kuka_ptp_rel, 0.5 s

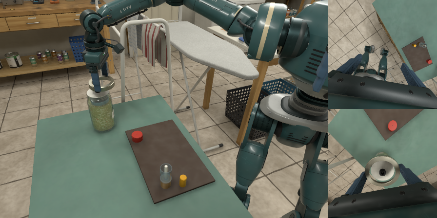R joints 22 113 -52 71 -60 73 -149, 238 -714 216, 0 -1 -100, 93 37 -1, 90. L joints 122 8 -86 90 -58 97 -94, 350 -44 402, 0 0 -100, 0 -100 0, 110. Torso joints 411. Base. Camera 794 -226 598, -75 -32 -58, -40 92 1

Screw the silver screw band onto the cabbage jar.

R: PTP_REL {A1 -1.87, A2 -4.56, A3 2.33, A4 -6.35, A5 -1.76, A6 0.77, A7 -2.46}
R: GRIP(79.8)
